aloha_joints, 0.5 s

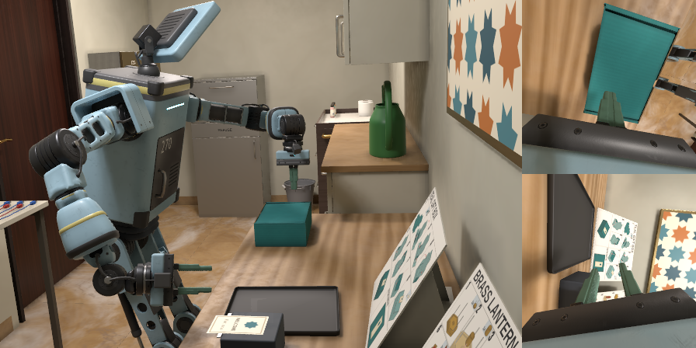R joints 30 90 -80 79 64 62 -88, 369 -608 127, 95 30 -10, 0 33 94, 36. L joints 87 29 -81 94 79 -88 -24, 481 107 163, 0 -8 -100, -100 -5 1, 0. Torso joints 497. Base. Camera 725 -1728 612, -19 96 -21, 98 18 -6
[1.523, 0.504, -1.410, 1.636, 1.381, -1.540, -0.416, 0.00, 0.519, 1.567, -1.396, 1.385, 1.118, 1.090, -1.540, 0.33, 0.497, 0.000, 0.000, 0.000]

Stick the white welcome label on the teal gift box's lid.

[1.523, 0.503, -1.410, 1.635, 1.381, -1.540, -0.417, 0.00, 0.449, 1.601, -1.430, 1.292, 1.394, 1.042, -1.226, 0.33, 0.497, 0.000, 0.000, 0.000]
